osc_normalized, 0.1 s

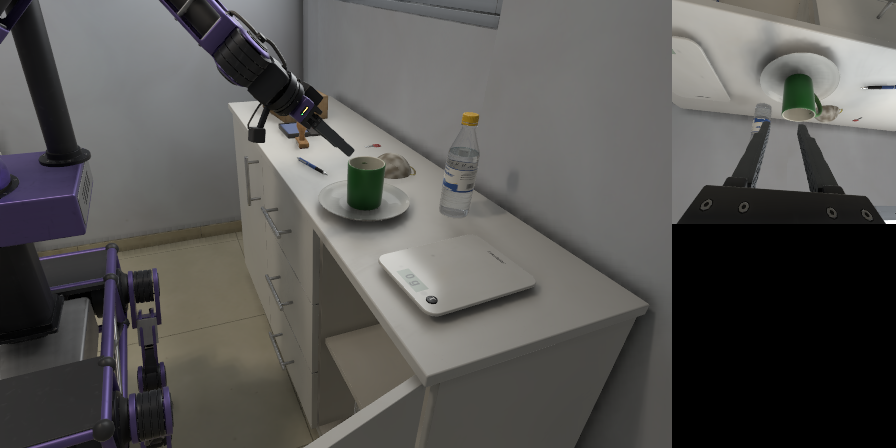R 135 630 531, -9 73 -67, -99 -11 2, 40. Camera 871 311 817, -80 34 -50, 38 93 3

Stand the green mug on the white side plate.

done
